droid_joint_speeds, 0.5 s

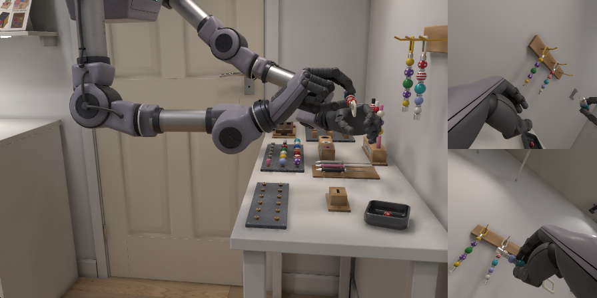R joints -3 10 94 19 27 -1, 570 -343 234, 98 2 -17, 18 -13 98, 12, tips 15 32 124, 21 59 125, 5 59 125, -12 43 56, -28 40 51. L joints 42 -17 26 101 -43 -51, 619 -186 142, 0 -98 -19, -95 6 -29, 21, tips 15 -29 125, 22 -65 126, 5 -65 125, -12 -65 122, -32 -65 109. Torso joints 621. Base. Camera 481 -1140 338, -17 95 -25, 99 17 -2

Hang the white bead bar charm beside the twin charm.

[0.06, 0.18, -0.14, -0.54, 0.08, 0.01, 1.00, 0.000, 0.000, 0.000, 0.000, 0.000, 0.000, 0.000, 0.000, 0.000, 0.000, 0.000, 0.000, 0.000, 0.000, 0.000, 0.00, 0.00, 0.00, 0.00, 0.00, 0.00, 0.79, 0.000, 0.000, 0.000, 0.000, 0.000, 0.000, 0.000, 0.000, 0.000, 0.000, 0.000, 0.000, 0.000, 0.000, 0.000, 0.000, 0.000, 0.000, 0.000]
